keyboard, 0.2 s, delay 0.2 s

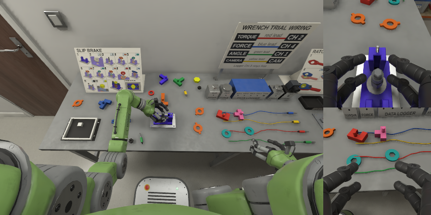R 472 622 195, 3 67 74, 100 0 -4, 57, tips 18 -37 147, 18 36 147, -18 36 147, -18 -36 147. L 17 682 393, 77 63 -3, -3 -1 -100, 34, tips 18 25 147, 18 -26 147, -18 -25 146, -18 25 146. Base. Head 2 57. Camera 761, 0 84 55, 100 0 0

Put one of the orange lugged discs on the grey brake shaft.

R> z70 thumb 0 -16 -3 index 0 15 -3 middle 0 15 -3 ring 0 -15 -3
